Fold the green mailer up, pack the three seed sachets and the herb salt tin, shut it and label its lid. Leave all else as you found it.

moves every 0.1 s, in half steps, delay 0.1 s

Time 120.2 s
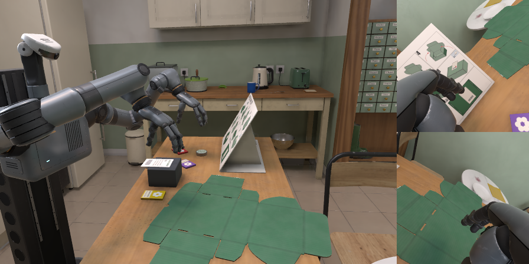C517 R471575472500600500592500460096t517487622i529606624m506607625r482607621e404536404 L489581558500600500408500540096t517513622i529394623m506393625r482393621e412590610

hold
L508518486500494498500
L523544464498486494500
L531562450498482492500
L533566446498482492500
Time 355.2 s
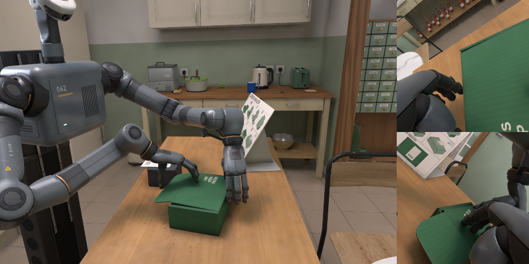C517 R482605466517598503597482517096t516489622i529604624m506605624r482605621e394580391 L523607454499598518492482598096t516513622i529395624m506393625r482393621e473564541

R531498490500500504500
R518506491503500486500
R504512494504500473500
R497516497506500466500
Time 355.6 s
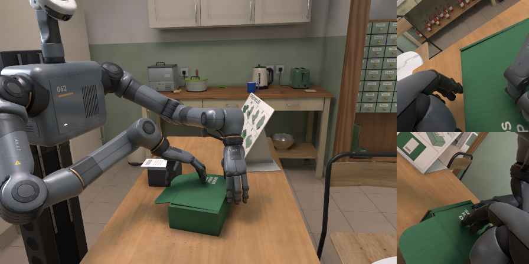C517 R488605464512599502598487517096t516490622i529604624m506605624r482605621e399578391 L523608454499598519492481598096t517513622i529394623m506393625r482393621e473564541

R497518497506500466500 Lt502500499
R502518495506500466500t501500500
R506520493507500467500 Lt502499500
R504516494504500477500 Lt501496501
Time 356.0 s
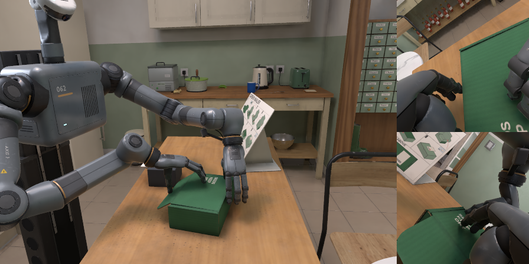C517 R489607463536593506592463516096t516488622i529604624m506605625r482605621e387583391 L523608454499598518492481598096t517513621i529394623m506393625r482393621e473564541

R501514497 Lt501494502
hold
hold
Rt501502500
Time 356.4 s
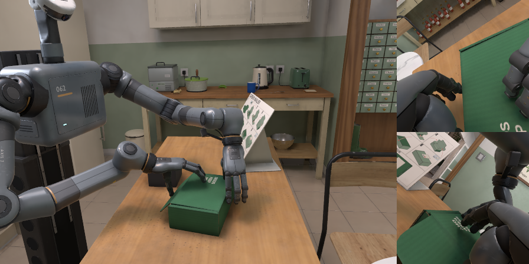C517 R489608463544589508588455516096t517488622i529604624m506605625r482605621e382585392 L523607454499598518492482598096t518511622i529394623m506393625r482393621e473564541

hold
Lt500497501
Rt501503500
Rt501504501
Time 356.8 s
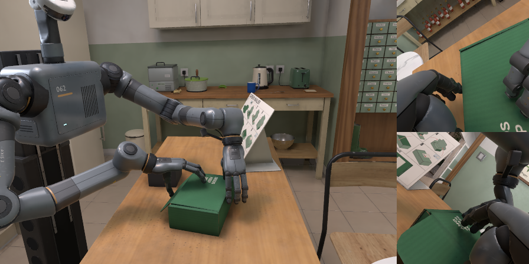C517 R489608463544589508588455516096t517488621i529604624m506605625r482605621e382585392 L523607454499598518492481598096t518510622i529394623m506393625r482393621e473564541

Rt502505501
Lt500497500
Lt499498500
Lt500498500
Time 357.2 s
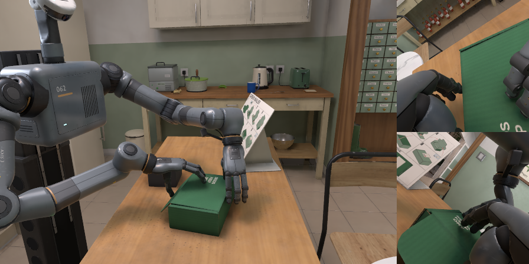C517 R489608463544589508588455516096t517489621i529604624m506605625r482605621e382585392 L523607454499598518492481598096t517510622i529394623m506393625r482393621e473564541

Lt500498501
hold
Lt501498501
Rt500503501
hold
hold
Lt502499500
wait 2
Lt502498501
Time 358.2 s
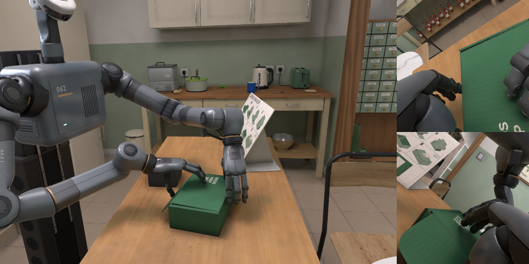C517 R489608463544589508588455515096t517490622i529604624m506605625r482605621e382585392 L523607454499598519492481598096t517509622i529394623m506393625r482393621e473564541

hold
hold
hold
L501504502t502499500
hold
Rt500504501
hold
hold
Lt502499501
Lt502498501
hold
Lt502499500
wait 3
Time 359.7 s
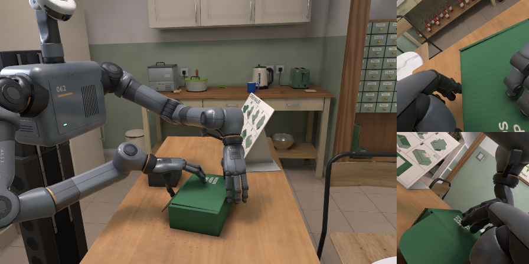C517 R489609463545589508588455515096t517491622i529604624m506605625r482605621e382585392 L523607454499598519492481598096t517509622i529394623m506393625r482393621e473564541

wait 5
Lt502498501
hold
hold
Lt502499500
hold
hold
hold
Lt502498501
R500506500501500497500
R491512504502502493500 Lt502498501
R483516506502502489500 L502504499501502502500
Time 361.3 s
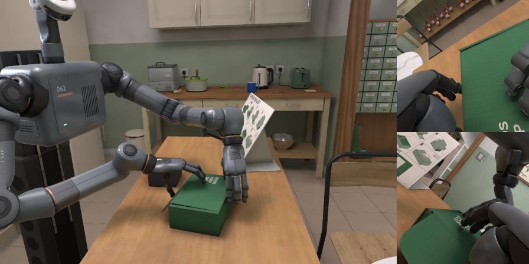C517 R489609463545589508588454515096t517491622i529604624m506605625r482605621e382586393 L523607454499598519492481598096t518509622i529394623m506393625r482393621e473564541

R484518504504502477500 L506502498504508500500t502499500
R489518500504500473500 L509500496506512500500
R491516499504500481500t501501500 L507498497504508500500
L504500499t499501500
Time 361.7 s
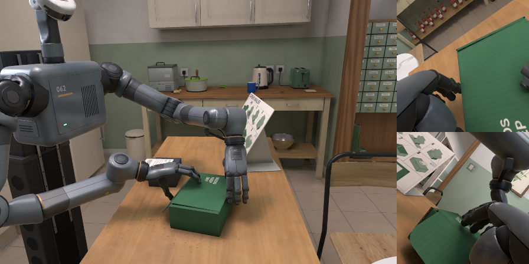C517 R486612463557582509580442513095t518493623i529604624m506605625r482605621e372590397 L524607453500598522498478598096t520508622i529394623m506393625r482393621e474563539

Lt498504500
R501500502
Lt498503500
Rt499502501
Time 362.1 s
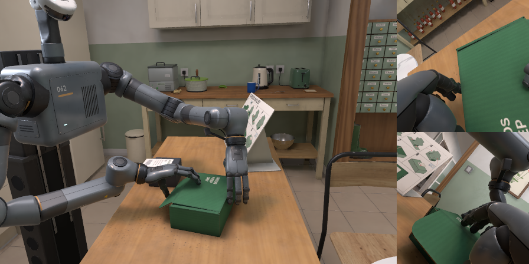C517 R486612464559580510579440513095t518493622i529604624m506605625r482605621e369591399 L524607453499597522498478597096t518512622i529393623m506393625r482393621e475562538

hold
Li500501500
hold
R502500499t499501500
hold
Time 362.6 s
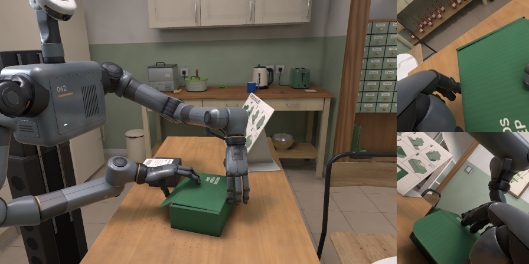C517 R486612464559580510579440513095t518493623i529604624m506605625r482605621e369591399 L524607453499597522498478597096t517513622i529394623m506393625r482393621e475562538

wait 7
Li500502500
Li500503501
Li500504501
Li499505502
Li499506502
Li499506502
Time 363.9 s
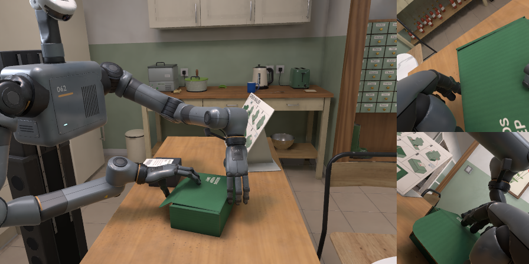C517 R486612463559580510579440512095t518492622i529604624m506605625r482605621e369591399 L524607453499597522498478597096t517513622i529397624m506393625r482393621e475562538

hold
Li500504501
hold
hold
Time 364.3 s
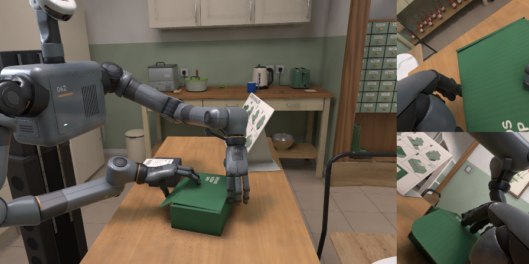C517 R486612463559580510579440512096t517492622i529604624m506605625r482605621e369591399 L524607453499598522498478597096t517513622i528401625m506393625r482393621e475562538

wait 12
Rt498502500
hold
hold
hold
Rt499501500
hold
hold
hold
hold
Li500501500
hold
Rt500502501
hold
hold
hold
Li500502500
hold
Li500503501
Li500504502
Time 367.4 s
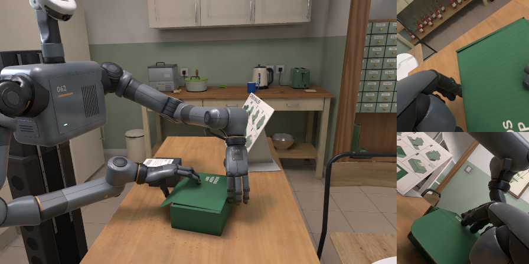C517 R486612463559580510579440512096t517492622i529604624m506605625r482605621e369591399 L524607453499597522498478597096t517513622i528402625m506393625r482393621e475562538

hold
Li500503500
Li500501500
L498500501i500498499
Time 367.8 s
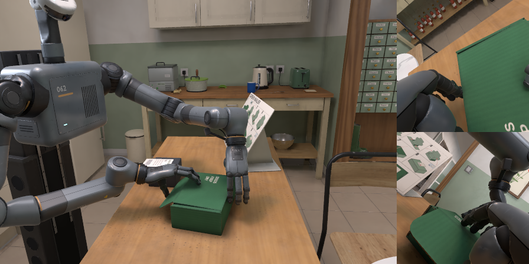C517 R486612463559580510579440512096t518492622i529604624m506605625r482605621e369591399 L524607453499598522498478597096t517513622i528404626m506393625r482393621e475562538

Li501494498
Li501492497
Li501490497
Li501489496
